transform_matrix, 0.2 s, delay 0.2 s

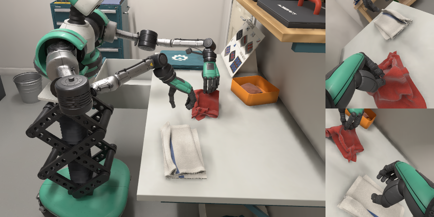R 497 -213 950, -1 0 -100, 98 20 -1, 40, tips 15 19 124, 21 75 126, 4 74 125, -12 75 122, -28 77 109. L 631 34 890, 1 -2 -100, -2 100 -2, 0, tips 14 -36 125, 21 -50 126, 3 -49 127, -13 -47 122, -28 -50 110. Base. Camera 434 -1206 1520, -1 86 -51, 100 2 2
right matrix: -0.204 0.979 -0.010 0.497 0.979 0.204 0.003 -0.213 0.005 -0.009 -1.000 0.950; gripper: 0.040; thumb: 0.015 0.019 0.124; index: 0.021 0.075 0.126; middle: 0.004 0.074 0.125; ring: -0.012 0.075 0.122; little: -0.028 0.077 0.109
left matrix: -1.000 -0.018 0.006 0.631 -0.018 1.000 -0.023 0.034 -0.006 -0.023 -1.000 0.890; gripper: 0.000; thumb: 0.014 -0.036 0.125; index: 0.021 -0.050 0.126; middle: 0.003 -0.049 0.127; ring: -0.013 -0.047 0.122; little: -0.028 -0.050 0.110
base: 0.000 0.000 0.000

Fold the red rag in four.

right matrix: -0.206 0.979 -0.009 0.497 0.979 0.206 0.000 -0.213 0.002 -0.009 -1.000 0.950; gripper: 0.041; little: -0.028 0.076 0.109
left matrix: -0.996 -0.093 0.000 0.610 -0.093 0.996 -0.005 0.037 0.001 -0.005 -1.000 0.973; thumb: 0.022 -0.081 0.098; index: 0.019 -0.026 0.112; middle: 0.006 -0.034 0.118; little: -0.028 -0.049 0.110
